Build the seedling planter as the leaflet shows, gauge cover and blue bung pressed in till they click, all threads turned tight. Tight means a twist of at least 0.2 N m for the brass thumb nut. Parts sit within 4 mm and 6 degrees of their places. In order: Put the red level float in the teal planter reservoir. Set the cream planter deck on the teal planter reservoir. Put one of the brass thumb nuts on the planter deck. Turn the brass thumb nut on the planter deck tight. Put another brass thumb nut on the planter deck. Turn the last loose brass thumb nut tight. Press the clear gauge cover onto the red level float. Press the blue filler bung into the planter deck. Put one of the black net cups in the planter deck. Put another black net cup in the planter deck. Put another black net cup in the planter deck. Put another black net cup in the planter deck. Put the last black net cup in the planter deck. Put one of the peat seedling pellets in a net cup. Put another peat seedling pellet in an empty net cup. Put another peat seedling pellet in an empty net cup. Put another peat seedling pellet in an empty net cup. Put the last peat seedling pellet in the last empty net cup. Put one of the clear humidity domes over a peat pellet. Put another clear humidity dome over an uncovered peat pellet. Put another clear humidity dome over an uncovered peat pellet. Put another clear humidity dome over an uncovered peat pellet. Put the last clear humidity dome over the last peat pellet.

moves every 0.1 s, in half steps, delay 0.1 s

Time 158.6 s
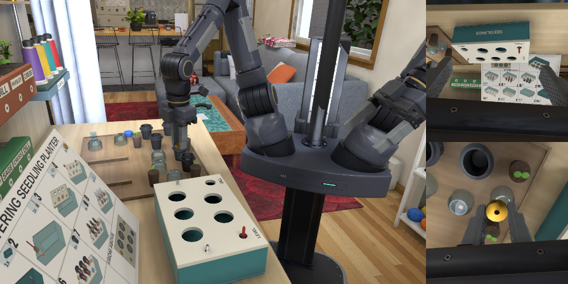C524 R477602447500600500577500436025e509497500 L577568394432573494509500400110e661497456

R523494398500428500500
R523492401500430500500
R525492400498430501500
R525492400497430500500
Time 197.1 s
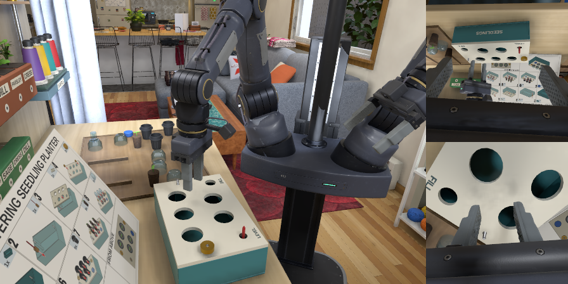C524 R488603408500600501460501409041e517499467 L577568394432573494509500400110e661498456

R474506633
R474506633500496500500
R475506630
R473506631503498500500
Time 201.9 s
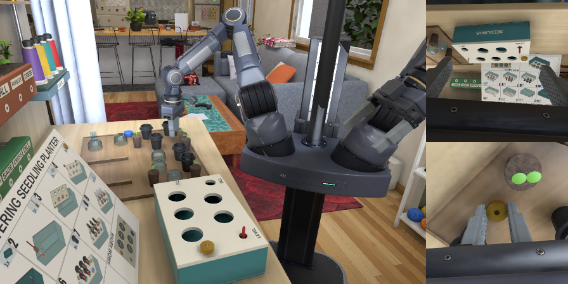C524 R462619525500600501469501405025e523518554 L577568394432573494509500400110e661497456

R507422459500472500500
R510450441499448498500
R512474421499432498500
R512486413499430498500e463512503
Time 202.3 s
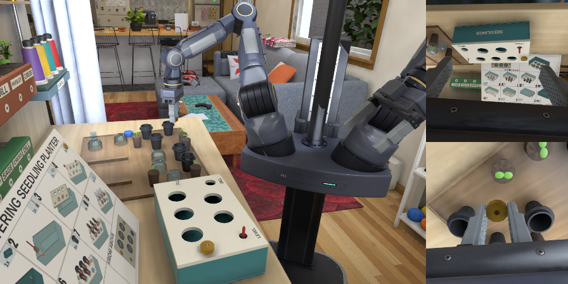C524 R463606518500600501487501401025e526517553 L577568394432573494509500400110e661497456

R513492407500428500500e452512499
R513492407500430500500e447508493
R514492409500430500500
R514492406499430498500
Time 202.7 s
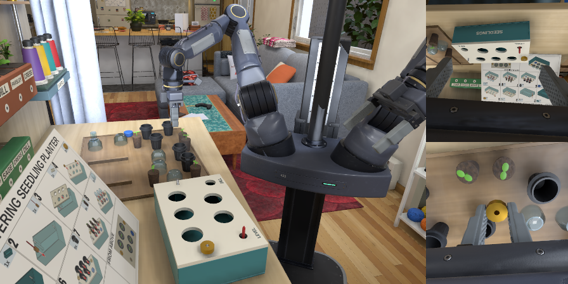C524 R466604497500600501542501409025e513519551 L577568394432573494509500400110e661497456

R513492407497432500500
R513492407498432501500e436498463
R513490407498430501500e434498454
R513490410500432500500e439494444
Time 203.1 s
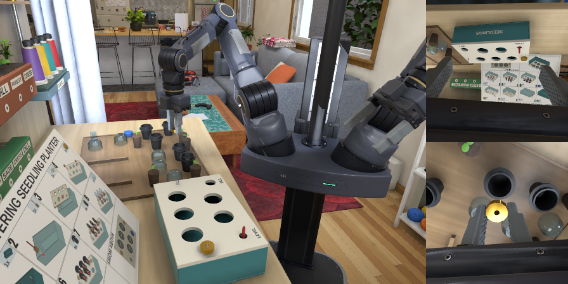C524 R469603480499600501577501436025e504518545 L577568394432573494509500400110e661497456

R514492409499430498500e444490438
R514492406500428500500e446492431
R514490409498432501500e449496431
R514490409498432501500e447504429
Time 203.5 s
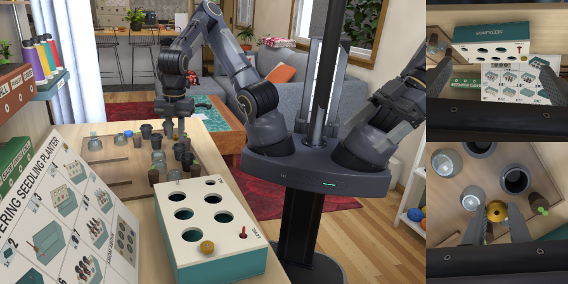C524 R471601461500600501598501482025e492516532 L577568394432573494509500400110e661497456

R514492409499432498500e441514432
R514492406499430498500e434530430
R516490408498430501500e433540428
R516490408498430501500e436546423
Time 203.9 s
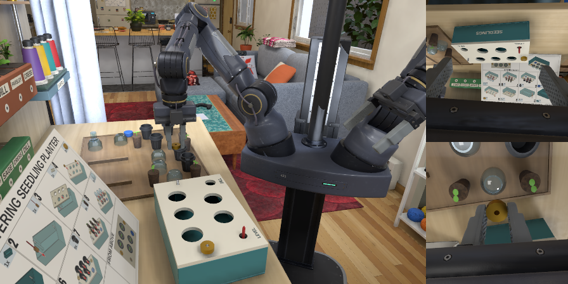C524 R475599440500600500593500537025e476521513 L577568394432573494509500400110e661497456

R516490408500430500500
R515492410500432500500
R515492419498438501500
R512492431497446500500
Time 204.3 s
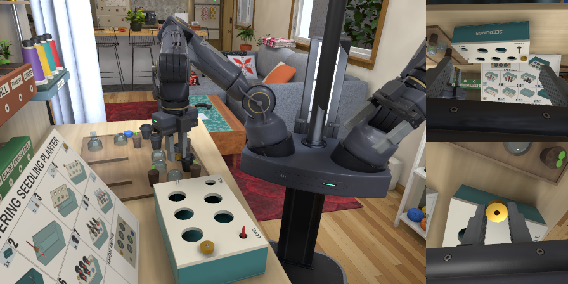C524 R477598423500600500569500573025e468529500 L577568394432573494509500400110e661498456

R509494461497468500500
hold
hold
hold
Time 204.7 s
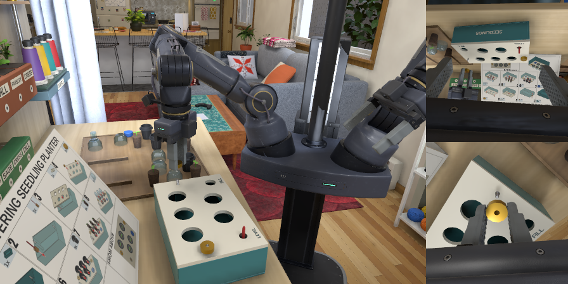C524 R479597413500600499548501588025e465534491 L577568394432573494509500400110e661498456

hold
hold
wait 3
R501514502
R501530502
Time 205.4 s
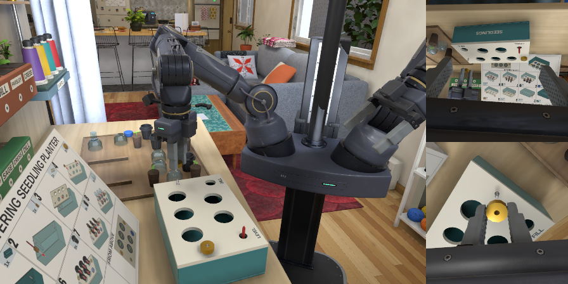C524 R479597413500600499548501588025e465533491 L577568394432573494509500400110e661498456

R501538502
R501534502
R501522502
hold
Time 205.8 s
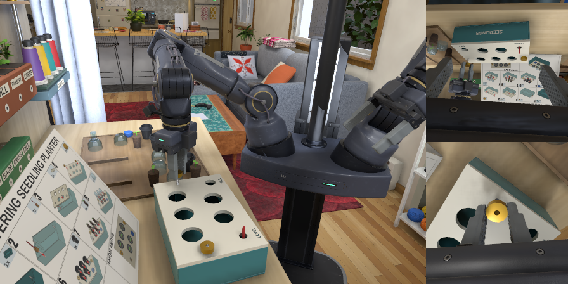C524 R479605413500600499548501588025e463537490 L577568394432573494509500400110e661498456

hold
hold
R501500502
R501504502
R503508500
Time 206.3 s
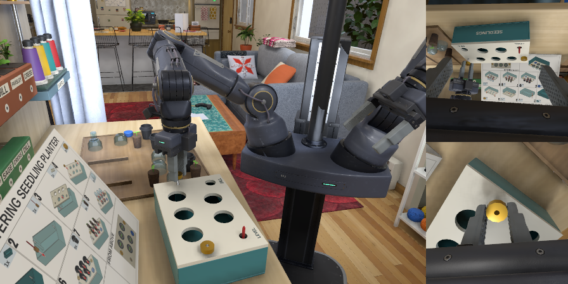C524 R479606413500600499548501588025e463537490 L577568394432573494509500400110e661498456

R503510500
R501510502
R501510502
R501510502
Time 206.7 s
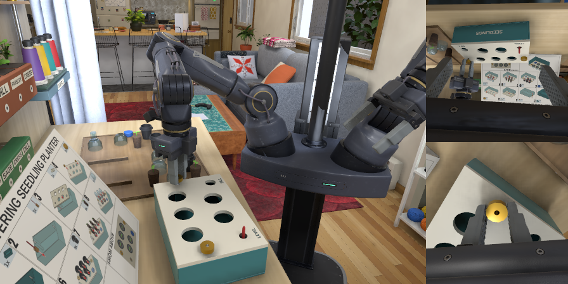C524 R479608413500600499548501588025e462538489 L577568394432573494509500400110e661498456

R501510502
R501498502
hold
hold
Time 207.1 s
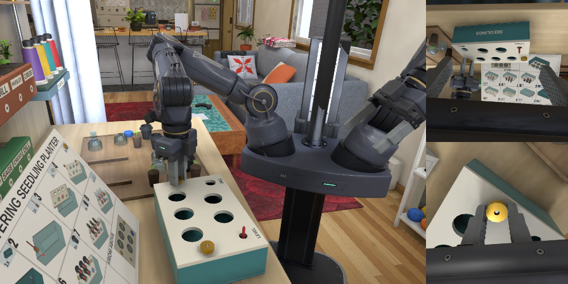C524 R479609413500600499548501588025e462539489 L577568394432573494509500400110e661497456

hold
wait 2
R501498502500544500500
R501498502502588499500
R501498502502608499500
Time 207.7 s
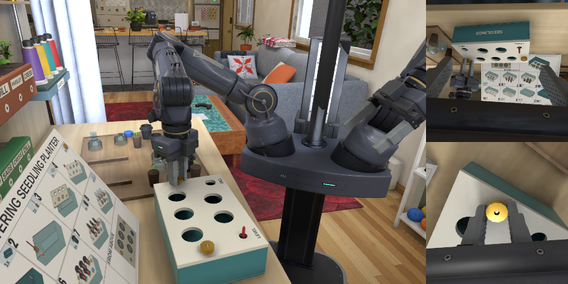C524 R479609413500600499572501570025e463536489 L577568394432573494509500400110e661498456

R503498503502612499500
R503498503500612497500
R504498505500612497500e511482498
R505498503500612497500e506492500
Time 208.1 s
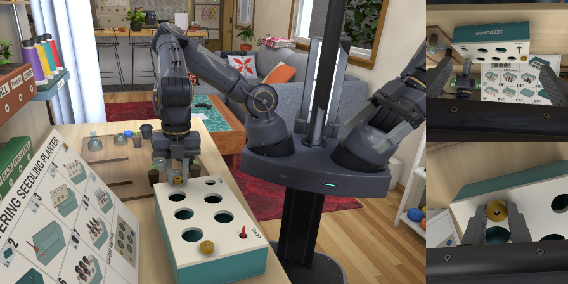C524 R478609413500600499600500497025e466531489 L577568393432573494509500400110e661498456

R505498503500610497500e500500500
R505498503500612497500e500500500
R505498503500614497500e497504500
R507498502497612497500e498502501
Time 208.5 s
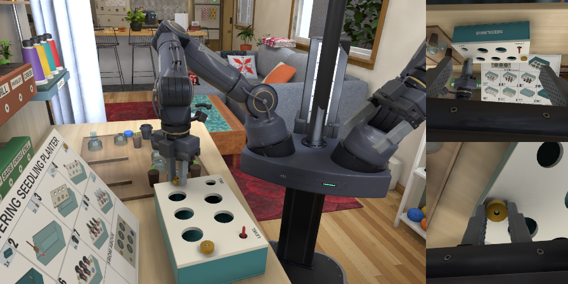C524 R478609413499600500575500434025e467530488 L577568394432573494509500400110e661498456

R506498500497610497500e497504503
R506498500497612497500e500500500
R507498499499610498500e498502501
R506500498499610498500e500500500
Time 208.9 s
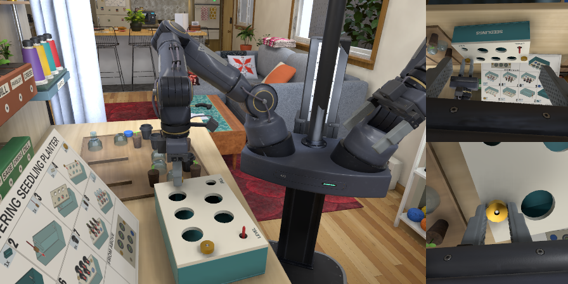C524 R478609414499600500496500400025e467530489 L577568394432573494509500400110e661497456

R506500498497612497500e498502501
R506500498497612497500e500500500
R506500498497608500510
R505500496497572500500
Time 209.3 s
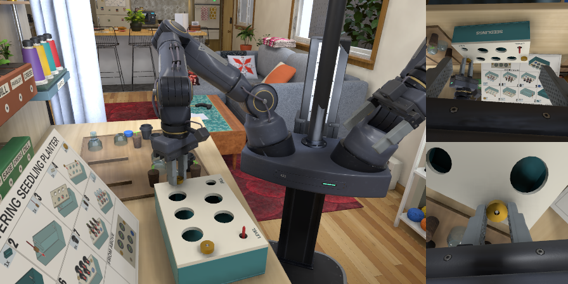C524 R478609414499600500427499432025e468529489 L577568394432573494509500400110e661497456

R505500496499534498500
R505500496499510498500
hold
hold
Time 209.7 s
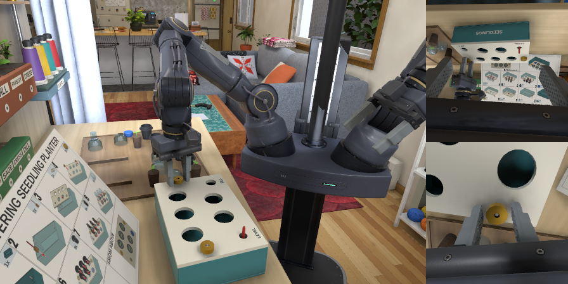C524 R479609413500600499417500444035e468528488 L577568393432573494509500400110e661497456

hold
hold
hold
R501498502498456501500
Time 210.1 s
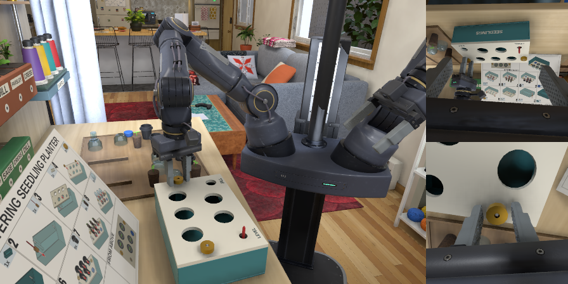C524 R479609413500600499417500444035e468528488 L577568394432573494509500400110e661497456

R501498502498414501500
R501498502500394500500
R503498500501392502500
R501498502501390502500
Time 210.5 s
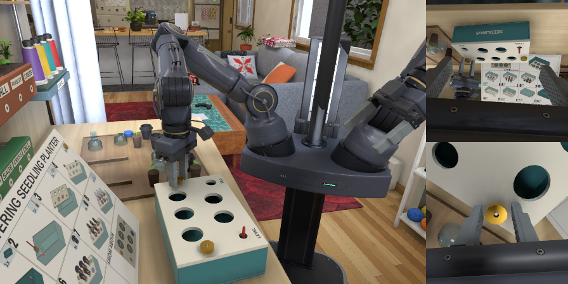C524 R479609413500600499470499405035e465533489 L577568394432573494509500400110e661497456

R501498502498388501500
R501500502500392500500
R501500502501390502500
R501498502500388503500e482538497
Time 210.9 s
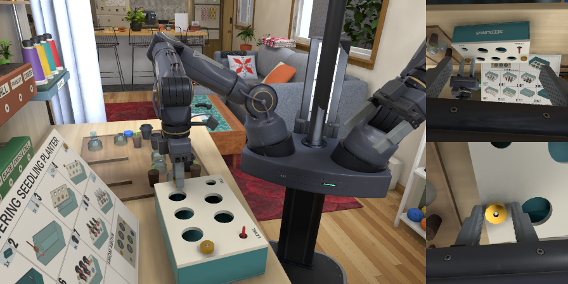C524 R479609413500600499547499412035e461540489 L577568394432573494509500400110e661497456

R501498502498392501500
R501500502500392500500
R501500502501390502500
R503498500501390502500
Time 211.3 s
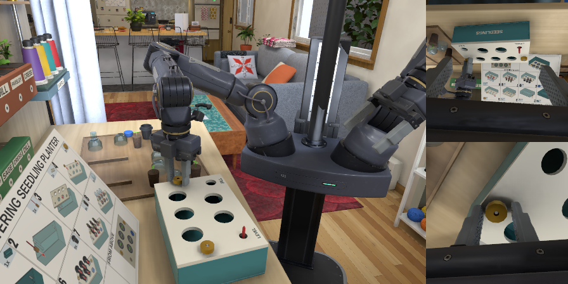C524 R479609413500600499595499469035e458546489 L577568394432573494509500400110e661497456

R501498502498390501500e490532495
R501498502498390501500
R503498503500392503500
R503498500501390502500
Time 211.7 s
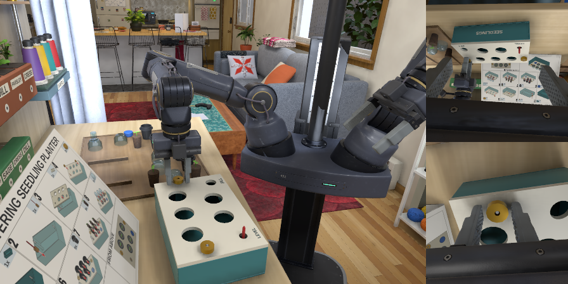C524 R479609413500600499589500546035e456552489 L577568394432573494509500400110e661498456

R503500500501392502500e492528494
R501500502500388500500
R501498502498390501500
R501498502498390501500e495524497
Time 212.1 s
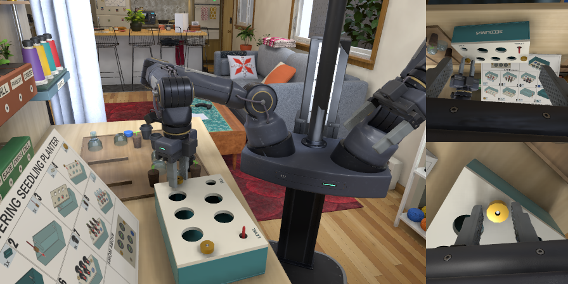C524 R479609413500600500540500592035e455556488 L577568394432573494509500400110e661498456

R501498502500392503500
R501498502501390502500
R501498502501390502500e500498500
R501498502500390500500
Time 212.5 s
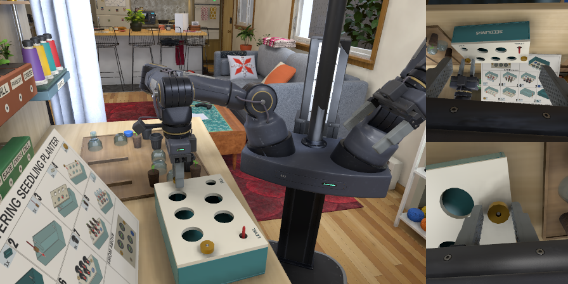C524 R479609413500600500455500589035e455560487 L577568394432573494509500400110e661497456

R501498502498392501500
R501498502498390501500
R501500502500396503485
R503500500500430500500
